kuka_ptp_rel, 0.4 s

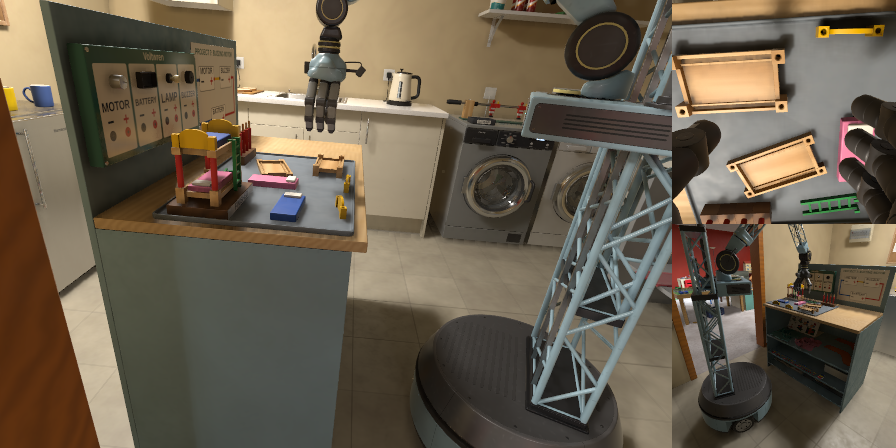R joints 6 37 23 107 -21 40 -77, 683 130 992, 0 -1 -100, -29 96 -1, 105, tips 0 -66 176, 30 63 178, 0 63 178, -30 63 178. Torso joints 578. Base. Camera 184 1088 1139, 38 -83 -40, -89 -44 8

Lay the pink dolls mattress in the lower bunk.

PTP_REL {A1 -8.28, A2 7.78, A3 -0.73, A4 -9.08, A5 -2.24, A6 1.91, A7 3.77}
GRIP(105.8)
